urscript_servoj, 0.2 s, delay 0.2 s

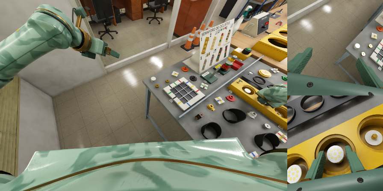R joints 52 73 -90 50 64 -39 -83, 361 -804 41, 18 -63 -75, -96 -27 -1, 44. L joints 75 47 -63 119 84 -89 -113, 522 139 317, 61 -32 -73, -46 -89 0, 98. Torso joints 423. Base. Camera 109 -5 586, 53 -3 -85, -6 -100 0
servoj([0.9149, 1.2745, -1.5708, 0.8649, 1.1172, -0.6814, -1.4489]) # right
rq_move(152) # right
servoj([1.3170, 0.8131, -1.0979, 2.0779, 1.4597, -1.5500, -1.9707]) # left
rq_move(27) # left
set_torso([0.423])
set_base([0.000, 0.000, 0.0000])

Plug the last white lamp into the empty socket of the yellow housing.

servoj([0.9657, 1.3807, -1.5410, 1.0760, 1.0873, -0.8061, -1.3971]) # right
rq_move(124) # right
servoj([1.3164, 0.8135, -1.0977, 2.0776, 1.4595, -1.5491, -1.9718]) # left
set_base([0.000, 0.000, 0.0001])
